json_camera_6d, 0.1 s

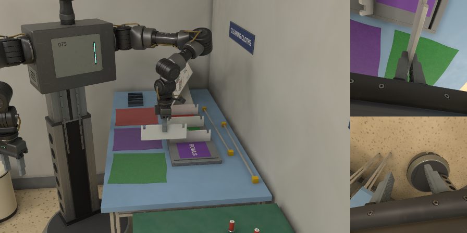R -573 191 1235, -1 91 41, -92 -18 36, 60. L -49 56 1586, -3 91 41, 14 41 -90, 5. Base. Camera 1662, 1 -91 -41
{"right": {"position": [-0.573, 0.191, 1.235], "rotation": [-0.401, 0.375, -0.836, -0.916, -0.177, 0.360], "gripper": 0.060}, "left": {"position": [-0.049, 0.056, 1.586], "rotation": [0.990, -0.029, 0.138, 0.138, 0.406, -0.903], "gripper": 0.005}, "base": [0.000, 0.000, 0.000]}

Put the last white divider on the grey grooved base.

{"right": {"position": [-0.572, 0.191, 1.235], "rotation": [-0.401, 0.374, -0.836, -0.916, -0.178, 0.359], "gripper": 0.060}, "left": {"position": [-0.049, 0.056, 1.586], "rotation": [0.990, -0.029, 0.139, 0.138, 0.405, -0.904], "gripper": 0.000}, "base": [0.000, 0.000, -0.024]}
